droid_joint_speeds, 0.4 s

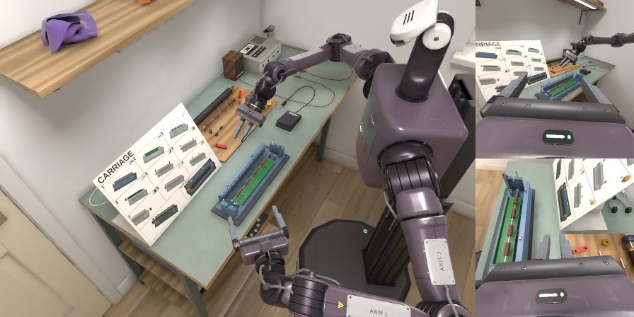R joints 47 69 -56 109 -41 4 -127, 543 -173 113, 45 63 -63, 88 -45 17, 18. L joints -27 64 36 111 -51 51 -130, 442 276 269, 36 -93 -10, -93 -36 1, 110. Torso joints 686. Base. Camera 384 748 1032, 12 -66 -75, -99 -12 -5

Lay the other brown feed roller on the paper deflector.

[0.00, 0.08, -0.01, -0.55, 0.10, 0.38, -0.57, 0.83, 0.00, 0.00, 0.00, 0.00, 0.00, 0.00, 0.00, 0.00, 0.000, 0.000, 0.000, 0.000]
